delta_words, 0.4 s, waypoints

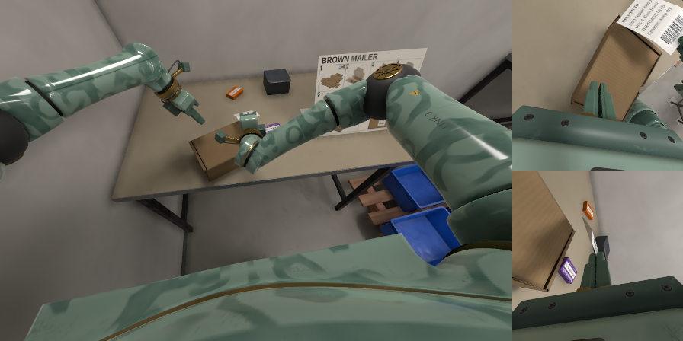R -24 402 447, -8 30 95, -9 -95 29, 0. L -193 408 452, 35 93 15, 74 -17 -65, 3. Base. Camera 1350, 0 85 52, 100 0 0

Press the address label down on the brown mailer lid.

R left 53 down 4 near 52 ccw 11 tipright 1 close 1 L right 10 up 9 near 5 tipaway 6 cw 13 tipleft 6 close 3 B500500500
